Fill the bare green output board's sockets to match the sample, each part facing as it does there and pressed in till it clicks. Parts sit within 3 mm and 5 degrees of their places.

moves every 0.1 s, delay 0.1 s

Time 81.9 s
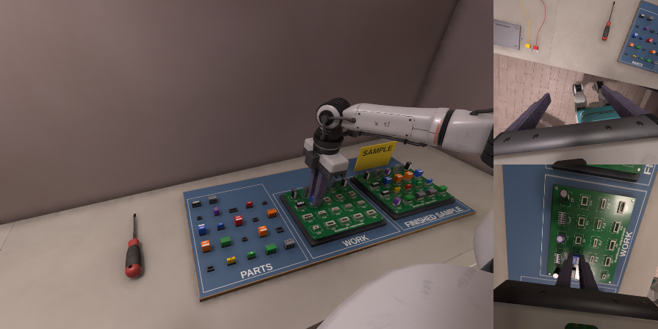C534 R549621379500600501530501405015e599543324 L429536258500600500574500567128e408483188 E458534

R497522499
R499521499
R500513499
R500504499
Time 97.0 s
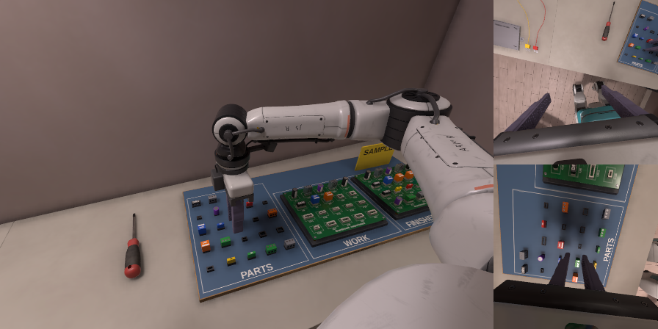C534 R488616349500600501531501405030e563542341 L429536258500600500574500567128e408483187 E458534

R463509483e465504504
R473506487
R482505492
R491503497
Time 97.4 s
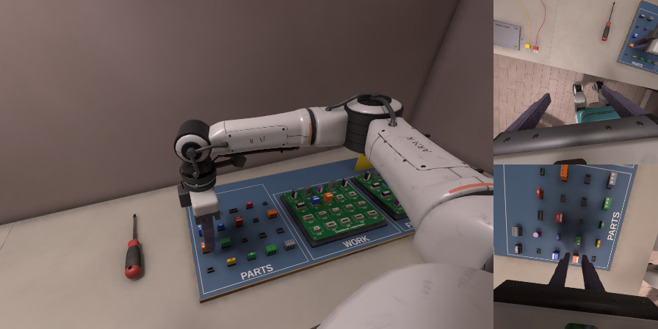C534 R476620343500600501530501405030e550545342 L429537258500600500574500567128e408483187 E458534

hold
hold
hold
hold
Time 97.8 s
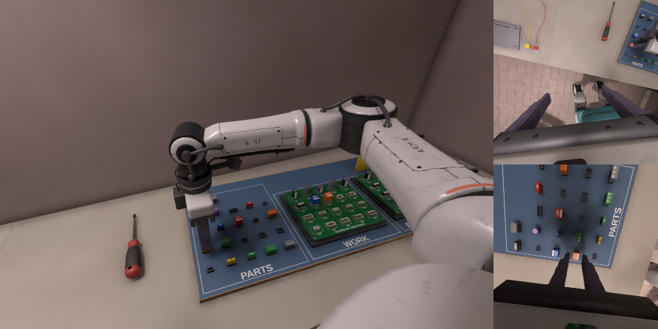C534 R475620343500600501531501405030e550545342 L429537258500600500574500567128e408483187 E458534

R500508500
R500516500
R500516500
R501512500
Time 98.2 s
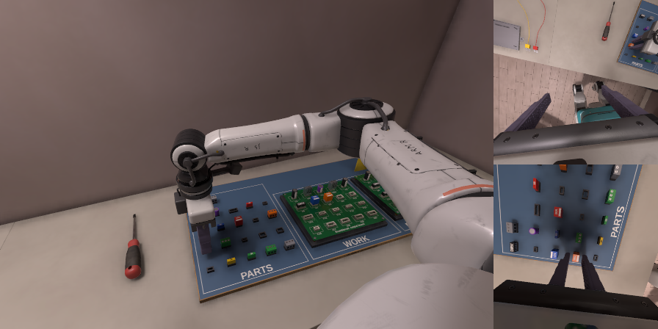C534 R475625343500600501531501405030e550547342 L429537258500600500574500567128e408483187 E458534

R500506500
R500502500
hold
R500500500500500500470
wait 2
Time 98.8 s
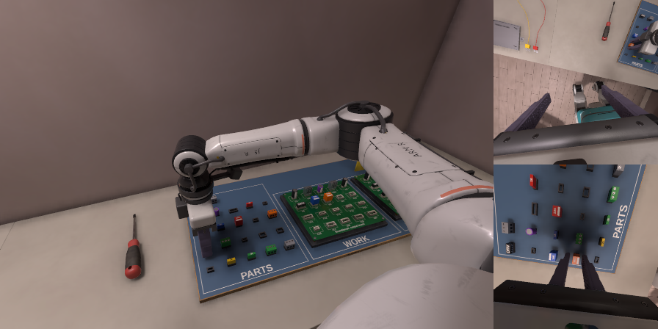C534 R475627343500600501531501405030e549547342 L429537258500600500574500567128e408483187 E458534

hold
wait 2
R500499500
R500494500
R501487500
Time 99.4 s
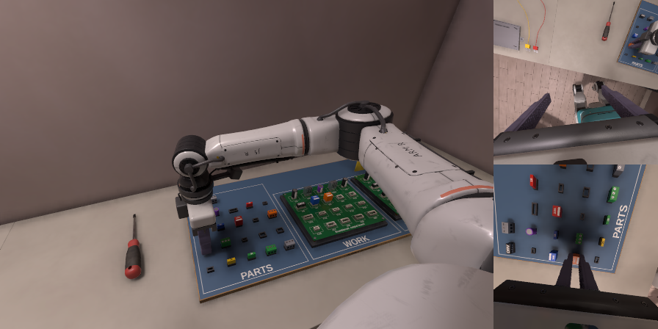C534 R475627343500600501531501405015e550547342 L429537258500600500574500567128e408483187 E458534

R505478502
R511473505
R522479510
R532488514
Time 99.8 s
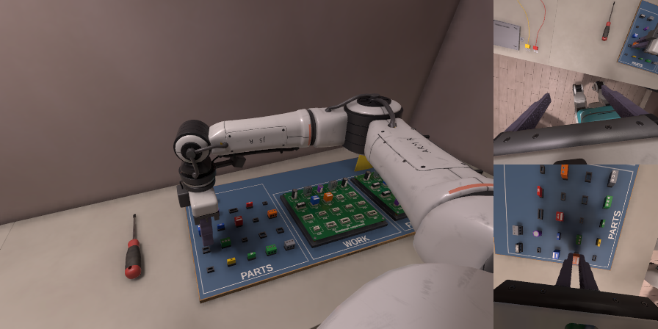C534 R479617344499600501531502405015e556543342 L429537258500600500574500567128e408483187 E458534

R540492518
R545492520
R547491521
R547492521
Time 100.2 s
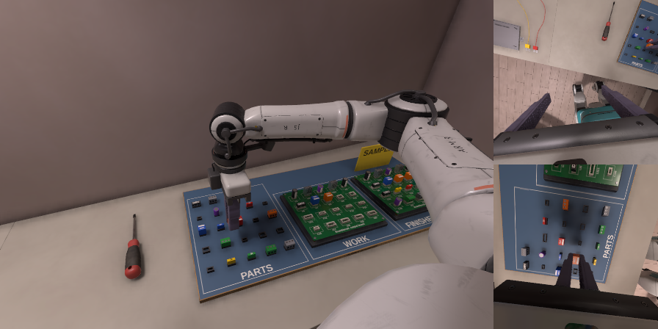C534 R497613352499600501531501405015e574542338 L429537258500600500574500567128e408483187 E458534

R547493521
R547494521500500499500
R547496521
R547498521
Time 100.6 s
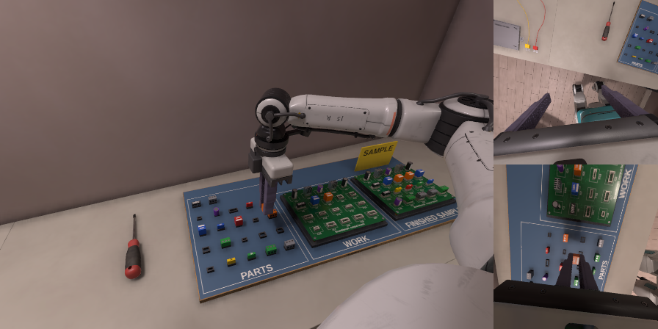C534 R520610363499600501531501405015e589542330 L429537258500600500574500567128e408483187 E458534

R547499521
R547499521
R547500521
R547502521
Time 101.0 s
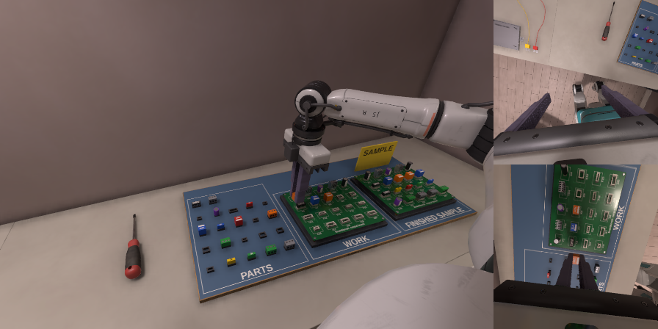C534 R539609371499600501531501405015e599542323 L429537258500600500574500567128e408483187 E458534

R546503521
R545504521
R543504519
R538504517e505503494
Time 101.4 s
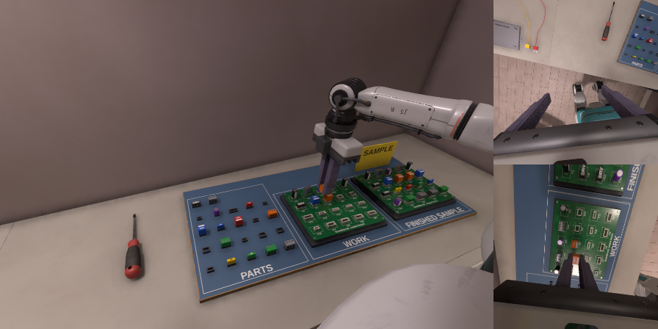C534 R559611380500600501531501405015e604542318 L429537258500600500574500567128e408483187 E458534

R528503513e503503497
R519501509e501501499
R510500505e500500500
Re500500500
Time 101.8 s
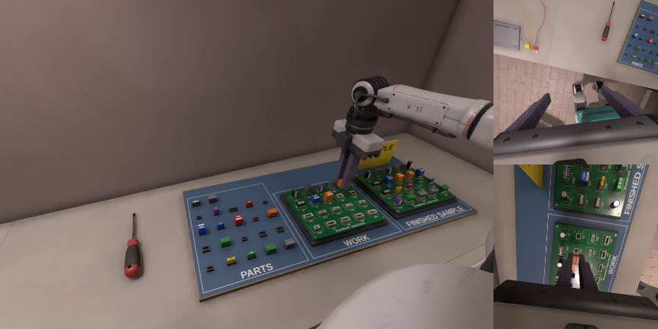C534 R570611385500600501531501405015e605542317 L429536258500600500574500567128e408483187 E458534

hold
hold
R499510499
R499520499
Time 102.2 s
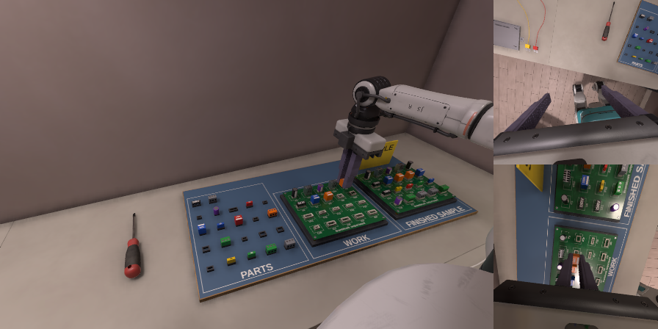C534 R571612385500600501531501405015e605542317 L429536258500600500574500567128e408483187 E458534

R499519499
R499513500
R500510500
R500509500
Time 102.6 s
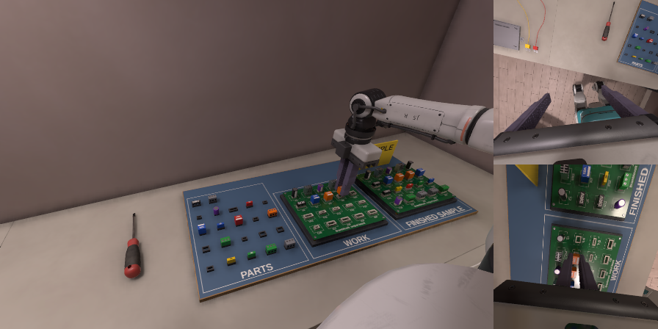C534 R570619384500600501531501405015e605542318 L429536258500600500574500567128e408483187 E458534

R501512500
R501518500
R500523500
R499527499
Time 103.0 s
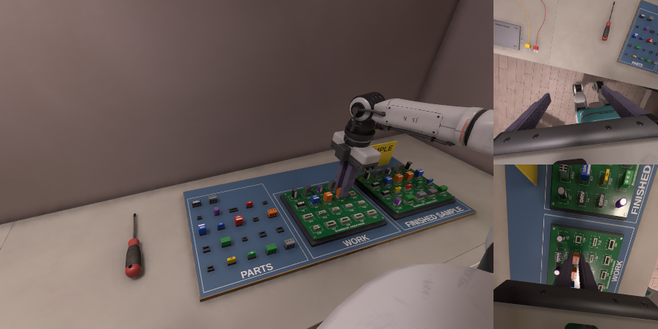C534 R571620386499600502530502405015e605542319 L429536258500600500574500567128e408483188 E458534

R497528499
R501505504499500500500
hold
hold
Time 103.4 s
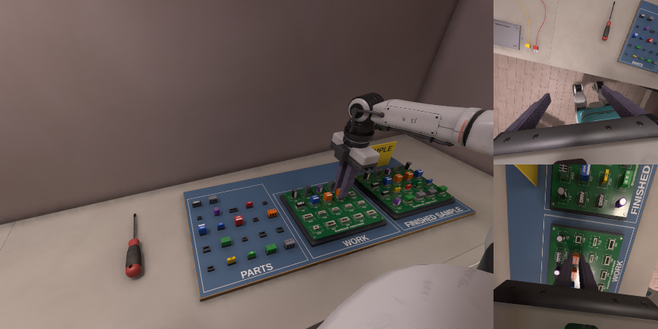C534 R570619385500600500530500405015e604542318 L429536258500600500574500567128e408483187 E458534

L500499500
R500504504502500500500
R500504503
R500503503
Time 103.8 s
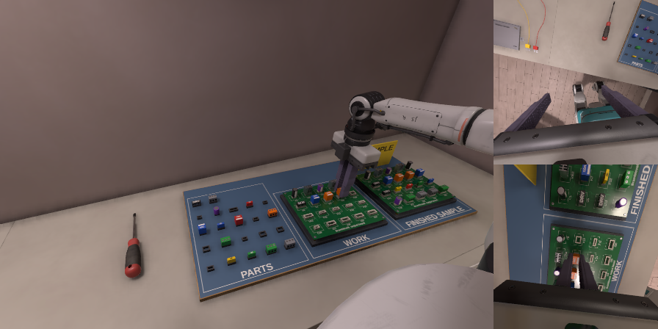C534 R571619385500600501530501405015e604542318 L429536258500600500574500567128e408483187 E458534

R500502502
hold
R500501501
R500500500
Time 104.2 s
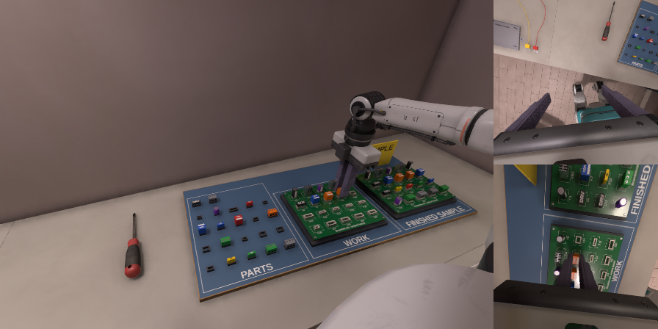C534 R570619385500600501530501405015e605542318 L429536258500600500574500567128e408483187 E458534

R500501500
R500508499
R500515498499499500500
R502520497
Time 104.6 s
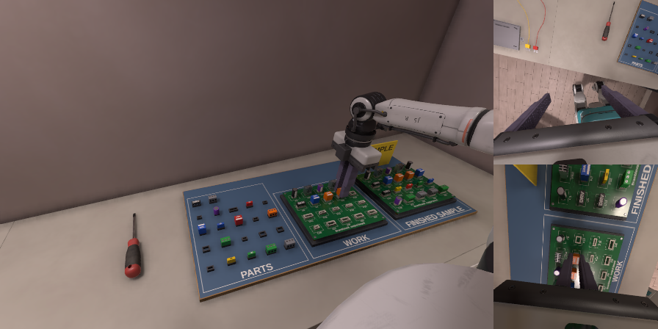C534 R571620385499600503530503405015e605542318 L429536258500600500574500567128e408483188 E458534

R502524497
R501523496
R499521495
R497521495
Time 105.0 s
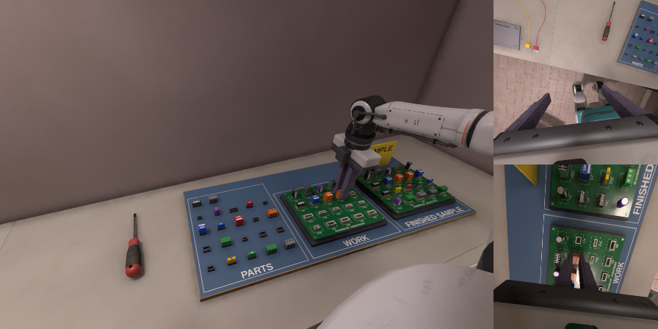C534 R571621386499600503530503405015e605542318 L429536258500600500574500567128e408483188 E458534

hold
R498521495
R499518496
R500510497
R500503499
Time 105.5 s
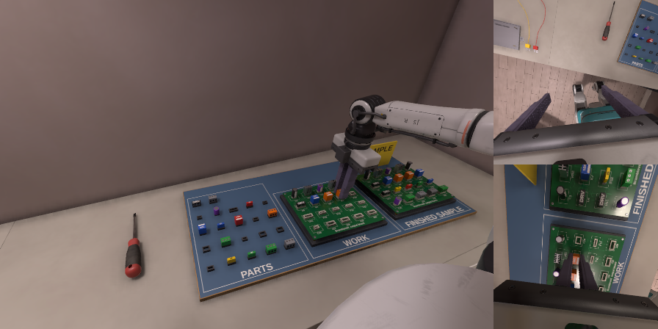C534 R571621385499600503530503405015e605542318 L429536258500600500574500567128e408483188 E458534

R500502499
hold
hold
hold
R500500499
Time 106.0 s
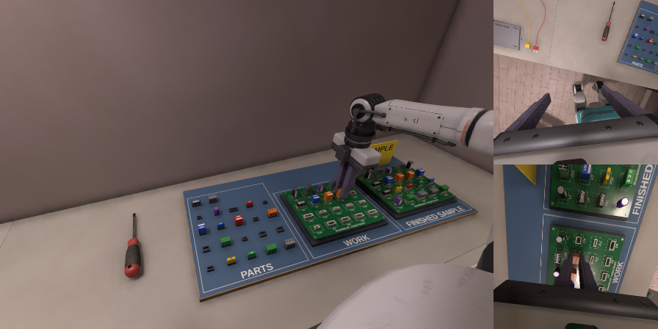C534 R571621385499600501531502405015e605542317 L429536258500600500574500567128e408483187 E458534

R500498499
hold
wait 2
R500498499499500499515
hold
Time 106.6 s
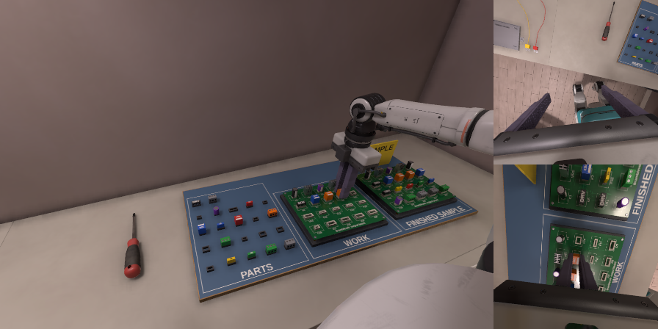C534 R570621384500600501531501405015e605542317 L429536258500600500574500567128e408483187 E458534

R500498499500500500500
hold
R500496501
R500489501
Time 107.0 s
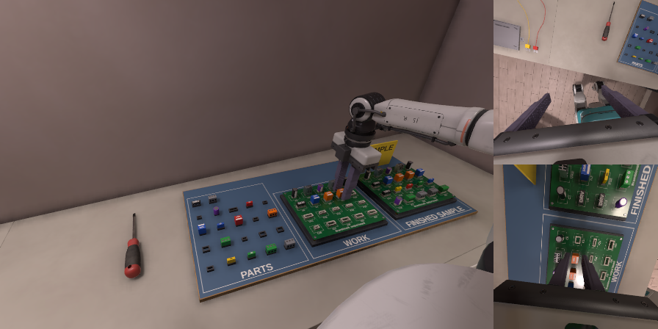C534 R571620384500600501531501405030e605542318 L429536258500600500574500567128e408483187 E458534

R497484499
R492486497
R483490495
R471494492
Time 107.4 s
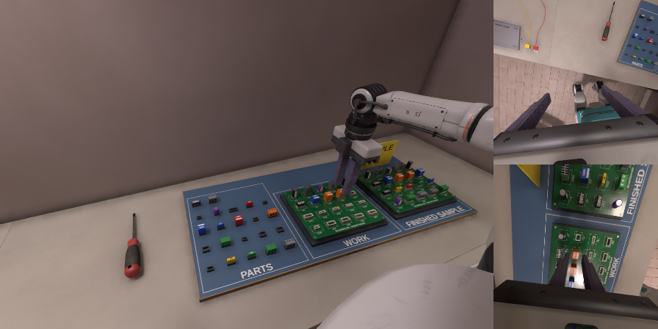C534 R568614384500600501531501405030e605542318 L429536258500600500574500567128e408483187 E458534

R462496489
R455497487
R452497486
R451498485
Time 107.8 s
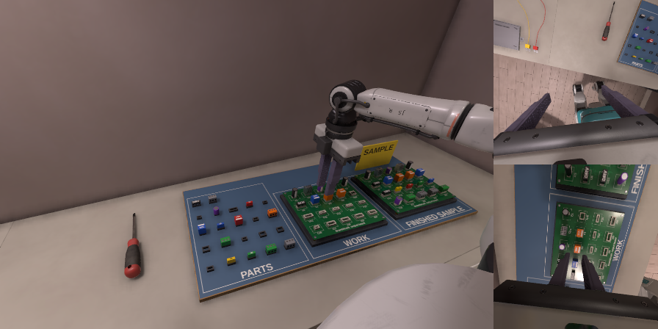C534 R550612379500600501531501405030e599542323 L429536258500600500574500567128e408483187 E458534

R451498485
R451499485e477501518
R451501485e475499518
R451502486
